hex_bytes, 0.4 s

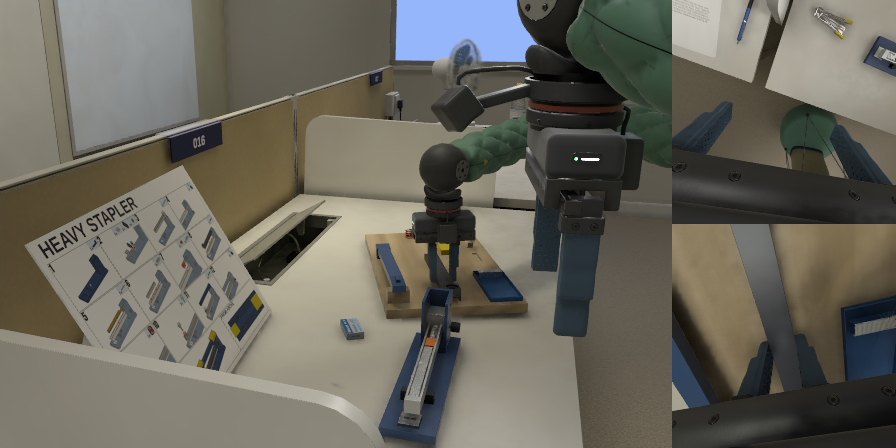R 202 463 1158, 4 100 0, 100 -4 4, 26. L 165 190 455, 0 100 0, 16 0 99, 110. Camera 500, 0 30 95, 100 0 0

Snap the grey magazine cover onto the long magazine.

7E97E9780800800800FEF800800800800800800000
